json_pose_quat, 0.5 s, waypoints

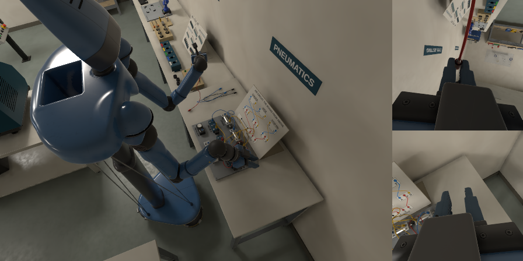R 504 -372 1217, 72 -26 -65, -34 -94 0, 26. L 519 423 1285, 23 91 -35, -97 24 -1, 11. Base. Camera 186 -726 2134, 11 56 -82, 94 -33 -10
{"right": {"position": [0.504, -0.372, 1.217], "rotation": [0.073, 0.893, -0.159, 0.415], "gripper": 0.026}, "left": {"position": [0.519, 0.423, 1.285], "rotation": [0.453, -0.509, 0.644, 0.348], "gripper": 0.011}, "base": [0.000, 0.000, 0.000]}

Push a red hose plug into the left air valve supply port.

{"left": {"position": [0.517, 0.422, 1.325], "rotation": [0.453, -0.506, 0.644, 0.352], "gripper": 0.000}}
